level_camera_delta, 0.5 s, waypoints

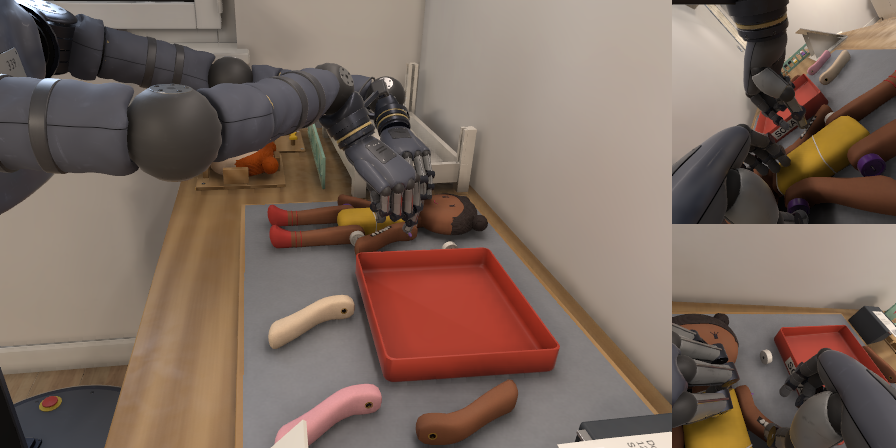R 98 377 750, 7 99 9, 77 0 -64, 20, tips 15 23 125, 15 71 126, 6 44 74, -10 41 66, -22 38 59. L 115 393 848, 9 93 -37, -14 38 92, 50, tips 15 -12 124, 21 -76 125, 4 -78 125, -13 -82 122, -27 -85 109. Base. Camera 1217, 1 46 89, 100 -2 0

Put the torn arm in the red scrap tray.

R488531503499514502499t500499500i500500500m500499499r500500500l500500500 L501508501502500501501t500498500i500500501m500495500r500500500l500500501
